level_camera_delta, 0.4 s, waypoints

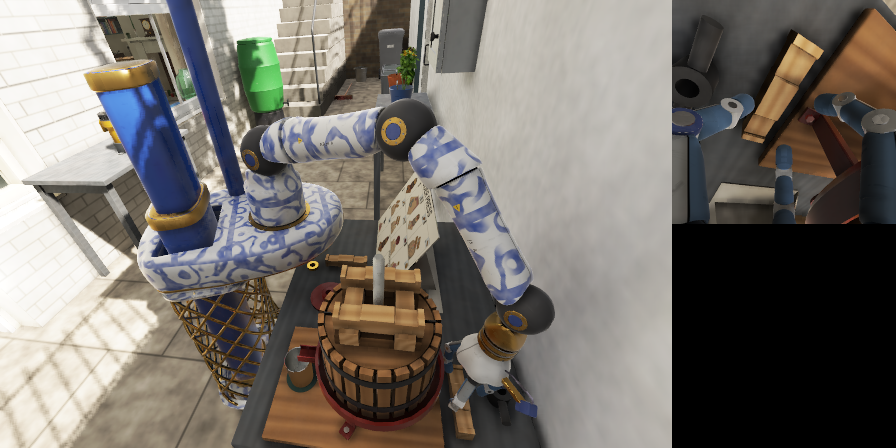R 204 632 298, -19 98 3, -97 -19 15, 62, tips 0 -39 146, 34 20 147, -33 19 146. Base. Camera 701, -4 58 81, 100 8 0

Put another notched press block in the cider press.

R495546500501500500501t500500500i500500500m500500500 B500500500
